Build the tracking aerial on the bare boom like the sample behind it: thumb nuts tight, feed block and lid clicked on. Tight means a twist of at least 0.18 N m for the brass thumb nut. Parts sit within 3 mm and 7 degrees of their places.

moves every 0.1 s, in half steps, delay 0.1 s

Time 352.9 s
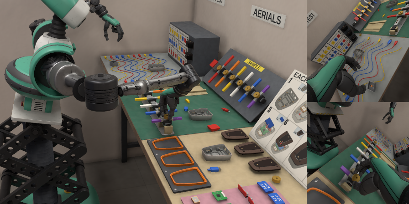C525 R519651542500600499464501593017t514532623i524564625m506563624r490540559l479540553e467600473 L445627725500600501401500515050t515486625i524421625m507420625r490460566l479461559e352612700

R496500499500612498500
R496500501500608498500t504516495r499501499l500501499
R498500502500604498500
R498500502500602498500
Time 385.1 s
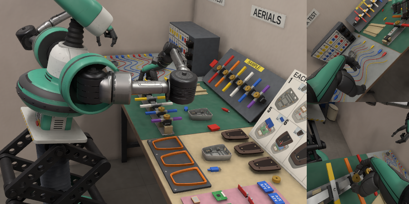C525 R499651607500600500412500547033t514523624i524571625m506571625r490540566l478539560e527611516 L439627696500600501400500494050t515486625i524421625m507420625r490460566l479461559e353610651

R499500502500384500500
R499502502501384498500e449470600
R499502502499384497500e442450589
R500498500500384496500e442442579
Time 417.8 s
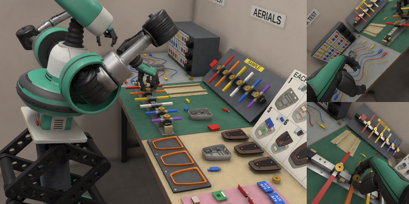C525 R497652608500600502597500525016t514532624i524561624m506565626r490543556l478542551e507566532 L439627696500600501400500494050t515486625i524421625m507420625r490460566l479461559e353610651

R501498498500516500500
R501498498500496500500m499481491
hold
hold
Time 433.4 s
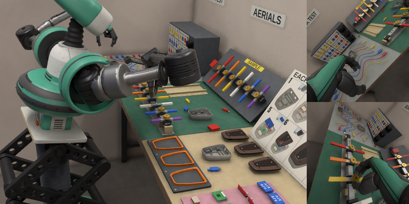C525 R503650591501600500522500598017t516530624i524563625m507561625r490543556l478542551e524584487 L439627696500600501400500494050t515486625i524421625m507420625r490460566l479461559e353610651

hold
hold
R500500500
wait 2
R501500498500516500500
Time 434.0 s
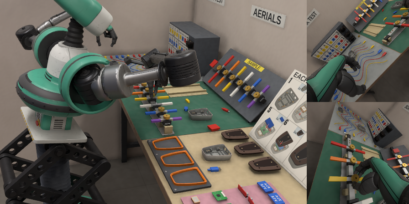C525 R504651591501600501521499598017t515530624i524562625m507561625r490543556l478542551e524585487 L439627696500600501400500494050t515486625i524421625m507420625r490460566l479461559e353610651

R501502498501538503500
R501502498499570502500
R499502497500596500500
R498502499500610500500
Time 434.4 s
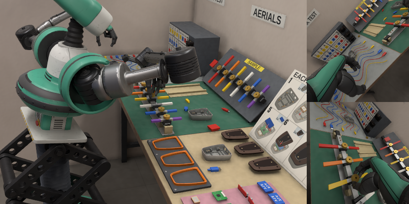C525 R503651591500600500555500583017t516530624i524563625m507561625r490543556l478542551e525583491 L439627696500600501400500494050t515486625i524421625m507420625r490460566l479461559e353610651

R498502499500614500500e486478615
R498502499498616499500
R498502499498616499500e474496612
R498502499498614499500
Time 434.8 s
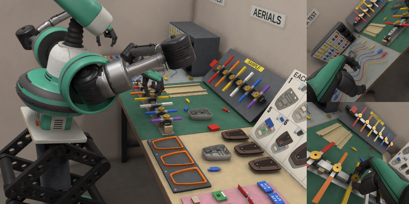C525 R503651591500600502599500515017t515530625i524562625m507560625r490543556l478542551e523580513 L439627696500600501400500494050t515486625i524421625m507420625r490460566l479461559e353610651

R498502499497614501500e460488588
R498502499497614501500e447464576
R498500499497608501500e442454561
R500500500498568499500e460468536
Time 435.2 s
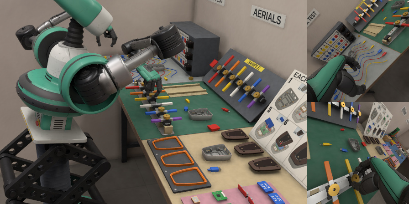C525 R503651591500600501578501437017t515530625i524562625m507560625r490543556l478542551e515577531 L439627696500600501400500494050t515486625i524421625m507420625r490460566l479461559e353610651

R500500500500526500500
hold
hold
R501502503499494502500t502515495i498492497m500494497
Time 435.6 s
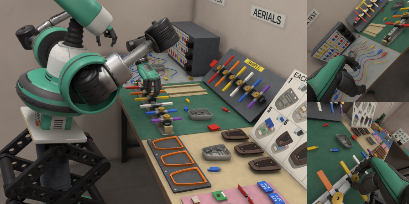C525 R502651591500600501563500423017t515530625i524562625m507560625r490543556l478542551e510573536 L439627696500600501400500494050t515486625i524421625m507420625r490460566l479461559e353610651

R500502504500486500500t501505499i499497499m500498499
R500500504500464500500t500499500i500501500m500501500
R501498503500438500500t500498500
R500500500500412500500t499498500i500501500m500502500e511476455
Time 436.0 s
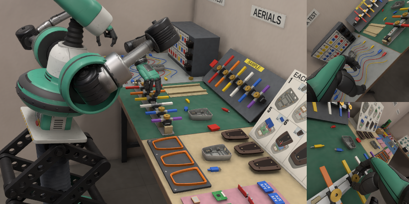C525 R503651591500600500577500436020t515528625i524564626m507562625r490543556l478542551e510572535 L439627696500600501400500494050t515486625i524421625m507420625r490460566l479461559e353610651

R500500500502392501500t500498500i500502500m500502500
R498498499500384500500t500495500i500505500m500507500r500499501l500499501e524480419
R499498497500384500500t500495500i500507500m500509500r500499502l500500503
R499500497500384500500i500505500m500507500r500498506l500499504e532504393
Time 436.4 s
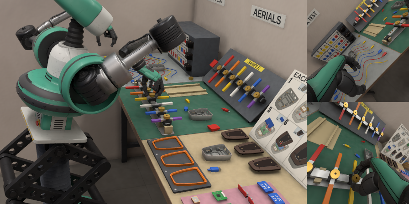C525 R503651591500600500600500509028t515524625i524568626m507567625r490542557l478541552e514568522 L439626696500600500400500494050t515486625i524421625m507420625r490460566l479461559e353610651

R501500498502382501500m500503500r500499504l501497504e530518383
R501498496502384501500l501498505
R501498496500390500500m500499500r500498503e515528399
R503500499502404501500r500498503e504518429
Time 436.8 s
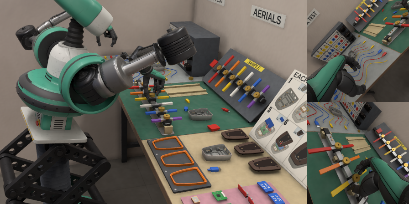C525 R503651591500600500559500581035t515522625i524571626m507572625r490541561l479539557e520571499 L439627696500600500400500494050t515486625i524421625m507420625r490460566l479461559e353610651

R504498501502420501500r500499503l500500502
R502500501502428501500
R502500501501430503500r500501501e517550477
R504500501499428502500r500501501e529582485
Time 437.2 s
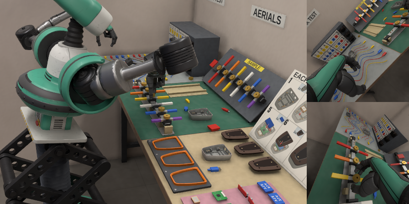C525 R503651591501600501503499600034t515522625i524571626m507571625r490539565l478539560e521576488 L439627696500600501400500494050t515486625i524421625m507420625r490460566l479461559e353610651

R504500500500426500500r500501501e532606495
R503500499500418500500e528610511
R503502499500404500500
R502502501500392500500
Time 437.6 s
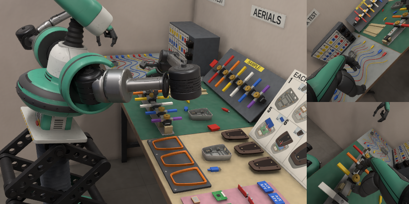C525 R503651591500600500449500586034t515522625i524571626m507571625r490540566l478539560e527595487 L439627696500600501400500494050t515486625i524421625m507420625r490460566l479461559e353610651

R501500503500384500500
R499500502500382500500
R499500502500382500500e492510610
R499500502501382498500e484488609
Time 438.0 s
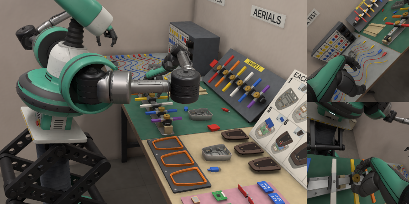C525 R504651591499600501402499519034t515522625i524571626m507571625r490540566l478539560e529605504 L439627696500600501400500494050t515486625i524421625m507420625r490460566l479461559e353610651

R499502502501380498500
R499502502499380497500e469480599
R499502502500382496500e463446586
R499500502500400496500e463430563
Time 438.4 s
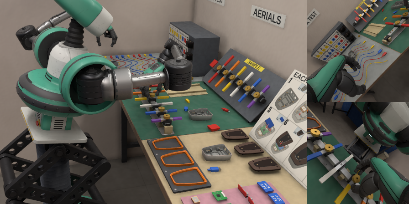C525 R503651591498600502422499437034t515522625i524571626m507571625r490540566l478539560e524604525 L439627696500600501400500494050t515486625i524421625m507420625r490460566l479461559e353610651

R500498500497444497500
R501498498499482497500
hold
hold
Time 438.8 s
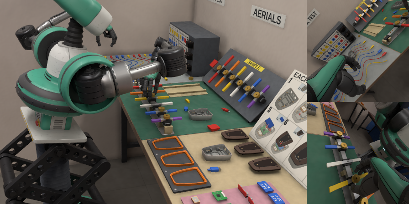C525 R503651591499600501449500414034t515522625i524571626m507571625r490540566l478539560e520595533 L439627696500600501400500494050t515486625i524421625m507420625r490460566l479461559e353610651

hold
hold
hold
hold
R500500500500504500500t500505500i500495500m500495500
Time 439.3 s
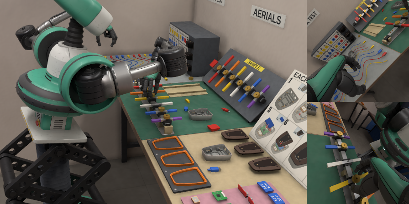C525 R503651591500600501449500414034t515522625i524571626m507571625r490540566l478539560e520595533 L439627696500600501400500494050t515486625i524421625m507420625r490460566l479461559e353610651

R500500500500506500500t500511500i500489500m500490500
R500500500500510500500t500504499i499498499m500498499
R500500500500516500500t501511497i499495498m500496498r500500498l501500498
R500500500500530500500t502517495i499493498m499493497r500500497
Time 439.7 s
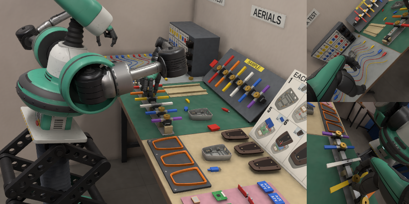C525 R503651591500600501445500416021t515528625i524564626m507565625r490540566l478539560e520595533 L439627696500600501400500494050t515486625i524421625m507420625r490460566l479461559e353610651

R501498498500548500500t502520494i499490498m499491497r500500497l501500497e512498475
R501498496500576500500r500500497
R501500496500602500500i498491497m500493498r500500497l501500497e529498425
R501500496500616500500r500500497
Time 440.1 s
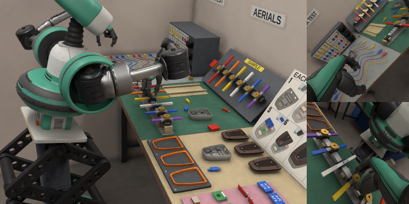C525 R503651592500600501419500441017t514531624i524564625m506563624r490540562l479539557e523596527 L439627696500600500400500494050t515486625i524421625m507420625r490460566l479461559e353610651

R500498496500620500500t504518494r500500497l500500498e524488393
R500498496502620501500r500501497l500500498
R500500496502620501500e504474388
R499500497502620501500i499490497r500501498l500501498
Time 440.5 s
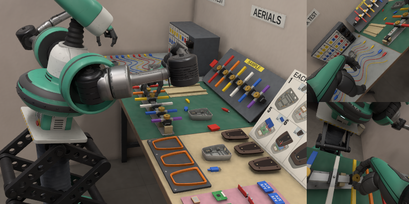C525 R504651591501600500403501522017t513531624i523564625m506563624r490540559l479539554e528594507 L439627696500600500400500494050t515486625i524421625m507420625r490460566l479461559e353610651

R499498497502616501500e483444416 Le502500501
R499498497502602501500
R496498499502586501500t505518494r499501499l500501499
R496498499503578499500e456406496
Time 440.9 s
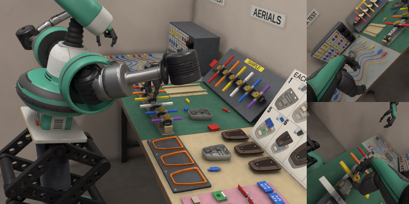C525 R504651591500600500450500587017t514531624i524564625m506563625r490541557l479540552e524583490 L439627696500600500400500494050t515486625i524421625m507420625r490460566l479461559e353610651

R496498500501568498500
R496498499500560500500r500502499l500501499e443404532
R496500499500556500500e457436529
R498500499498556499500e485476518
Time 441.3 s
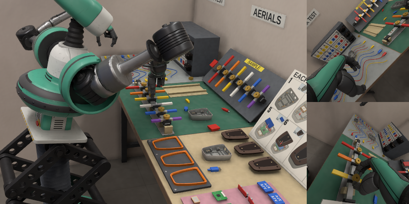C525 R503651591500600501499499600017t515531624i524564625m506563625r490542556l478541551e515564492 L439627696500600501400500494050t515486625i524421625m507420625r490460566l479461559e353610651

R498500499498566499500e517520513
R498500499498582499500e534544524
R498500499501598498500
R497500501501610498500
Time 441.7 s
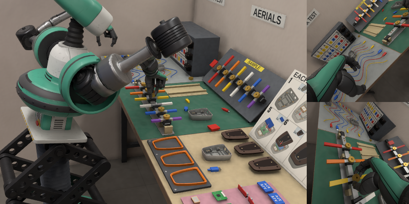C525 R503651591499600500546500589017t515531624i524564625m506563625r490543555l478542551e516565495 L439627696500600501400500494050t515486625i524421625m507420625r490460566l479461559e353610651

R497500503499616497500
R499500502498618499500e467486616
R499500502498620499500
R499500502498620499500e466510600
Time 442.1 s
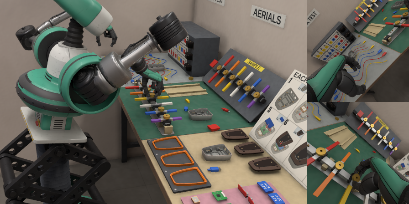C525 R502651591500600501596500526017t515531624i524564625m506563624r490543555l478542551e513564516 L439627696500600501400500494050t515486625i524421625m507420625r490460566l479461559e353610651

R499500502498620499500
R501500503497618501500e479528571
R499500502499604502500
R500500500500562500500
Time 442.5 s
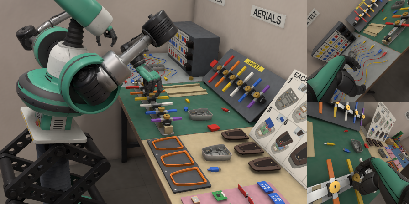C525 R503652592500600501582500443017t515531624i524564625m506563624r490543555l478542551e507567534 L439627696500600501400500494050t515486625i524421625m507420625r490460566l479461559e353610651

hold
hold
hold
hold
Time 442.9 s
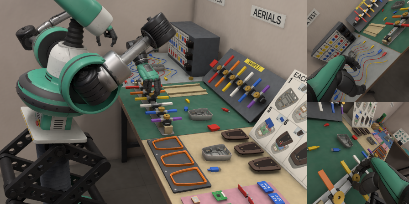C525 R502652592501600501564500423017t515531624i524564625m506563624r490543555l478542551e506569537 L439627696500600501400500494050t515486625i524421625m507420625r490460566l479461559e353610651

hold
R503500499
hold
hold
R501500498500496500500t504516495i498490497
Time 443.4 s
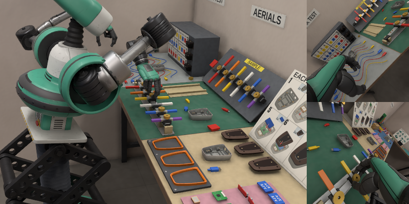C525 R503652592500600501564500423017t515531624i524564625m506563624r490543555l478542551e507569537 L439627696500600501400500494050t515486625i524421625m507420625r490460566l479461559e353610651

R501500498500486500500t502507498i499496499m500497499
R503498499500464500500t499500500i500501500m500501500
R501496498499438502500t499499500
R500498500500412500500t499499500i500502500m500502500e508474456
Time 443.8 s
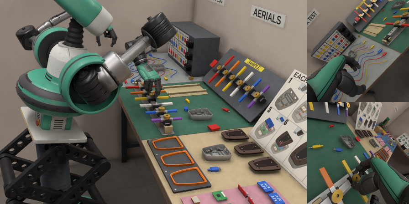C525 R503651591500600501573500432019t516530624i524564625m506563624r490543555l478542551e507569535 L439627696500600501400500494050t515486625i524421625m507420625r490460566l479461559e353610651

R500498500500394500500t499499500i500502500m500503500
R499498497500384500500t500497500i500504500m500504500e524480419
R500498496500382500500t499495499i500505500m500506500r500498504l501498504
R500500496502382501500t500495499l500499503e532502393
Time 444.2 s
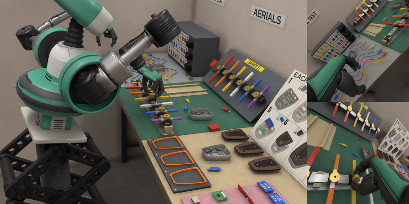C525 R503651592500600500600500498025t515527624i524567625m506566625r490543555l478542551e511564523 L439627696500600500400500494050t515486625i524421625m507420625r490460566l479461559e353610651

R499500497502384501500t500497500r500498507l501498506
R499498497502386501500m500501501r500499504l500499503e528528389
R501500498500390500500r500500504l500500503e521530401
R503500499502404501500r500500502l500500502e507520430
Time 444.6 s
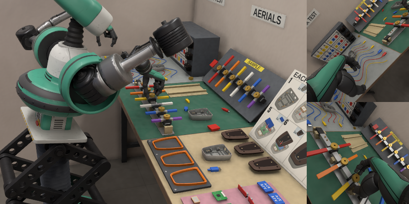C525 R503651591500600500567500574034t515522624i524571625m506571625r490541562l478539556e517567500 L439627696500600500400500494050t515486625i524421625m507420625r490460566l479461559e353610651

R503498499502420501500r500500502
R502498501502430501500r500500502
R503500503502432501500l501500501e527562474
R504500501502430501500r500499501e538598478
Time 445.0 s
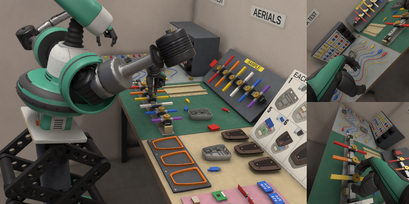C525 R503651591501600500510500599034t515522624i524571625m506571626r490541565l478539558e519571489 L439627696500600501400500494050t515486625i524421625m507420625r490460566l479461559e353610651

R503500499500428500500e537612486 Le500502500
R503500499500422500500l500500501e532614506
R503500499500408500500e525608535
R503502499500394500500
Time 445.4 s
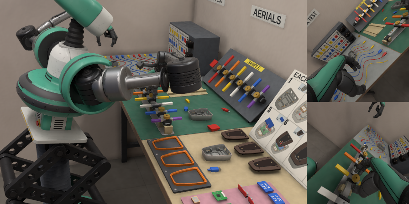C525 R504651591500600501459499591034t515522624i524571625m506571626r490540566l479539559e527593487 L439626696500600501400500494050t515486625i524421625m507420625r490460566l479461559e353610651

R499502502500386500500
R499500504500382500500e502522601
R499500504500382500500
R499500502501382498500e485492612
